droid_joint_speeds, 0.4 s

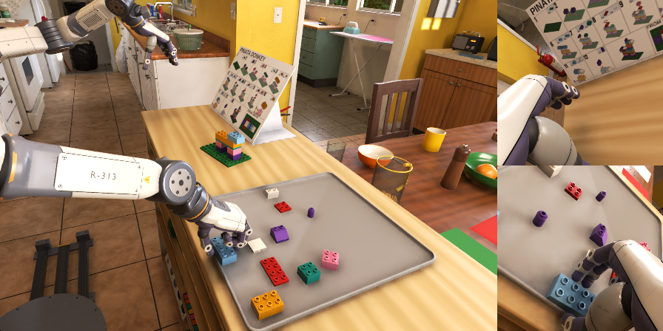R joints 60 115 -87 113 71 -28 32, 351 -589 26, 0 0 -100, 95 -31 0, 40, tips 15 19 124, 23 74 125, 6 74 125, -10 40 66, -21 39 59. L joints 90 18 -66 88 55 -97 60, 624 32 248, 0 0 -100, -100 0 0, 96, tips 15 12 123, 21 -106 124, 4 -106 125, -13 -107 122, -28 -104 102. Torso joints 705. Camera 29 -944 495, 64 59 -50, 69 -72 4

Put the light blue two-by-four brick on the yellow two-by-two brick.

[0.00, 0.00, 0.00, 0.00, 0.00, 0.00, 0.00, 0.72, 0.000, 0.007, 0.000, 0.000, -0.013, 0.000, 0.001, -0.016, 0.000, 0.000, 0.000, 0.000, 0.000, 0.000, 0.000, 0.00, 0.00, 0.00, 0.00, 0.00, 0.00, 0.00, 0.00, 0.000, 0.000, 0.000, 0.000, 0.000, 0.000, 0.000, 0.000, 0.000, 0.000, 0.000, 0.000, 0.000, 0.000, 0.000, 0.000]
